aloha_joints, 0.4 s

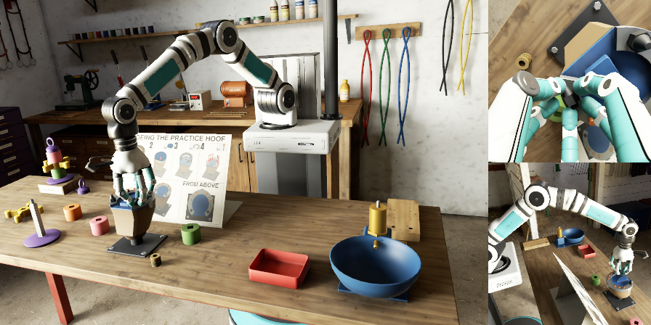R joints 22 41 76 0 63 166, 653 -241 164, 0 0 -100, -99 15 0, 25, tips 0 -20 147, 19 -6 146, 12 17 147, -12 17 147, -19 -6 147. Torso joints 681. Base. Camera 1463 436 596, -87 -37 -33, -36 93 -9
[0.388, 0.720, 1.326, 0.002, 1.097, 2.903, 0.16, 0.000, -0.020, 0.147, 0.019, -0.006, 0.146, 0.012, 0.017, 0.147, -0.012, 0.017, 0.147, -0.019, -0.006, 0.147, 0.681, 0.000, 0.000, 0.000]

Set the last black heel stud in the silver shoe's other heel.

[0.387, 0.721, 1.333, 0.002, 1.084, 2.310, 0.16, 0.000, -0.021, 0.147, 0.018, -0.006, 0.146, 0.012, 0.016, 0.147, -0.012, 0.017, 0.147, -0.019, -0.006, 0.147, 0.681, 0.000, 0.000, 0.000]
